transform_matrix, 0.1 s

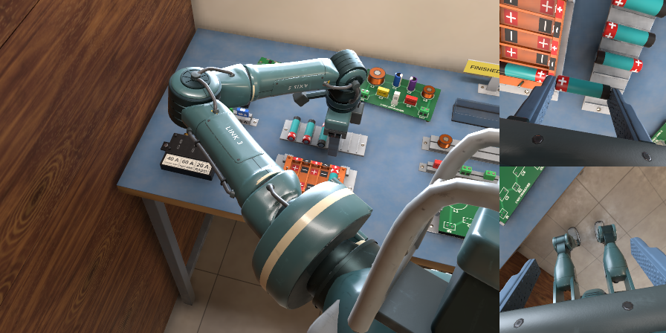R 350 -39 1080, 0 0 -100, 0 -100 0, 110. L 375 445 918, 1 0 -100, 84 54 1, 64. Base. Camera -206 15 1827, 35 45 -82, 76 -65 -4
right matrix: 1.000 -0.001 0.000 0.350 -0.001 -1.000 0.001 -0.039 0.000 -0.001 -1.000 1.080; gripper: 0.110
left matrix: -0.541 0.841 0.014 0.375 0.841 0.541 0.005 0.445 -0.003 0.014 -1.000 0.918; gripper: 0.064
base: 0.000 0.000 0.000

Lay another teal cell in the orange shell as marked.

left matrix: -0.541 0.841 0.009 0.331 0.841 0.541 0.002 0.423 -0.003 0.008 -1.000 0.918; gripper: 0.052
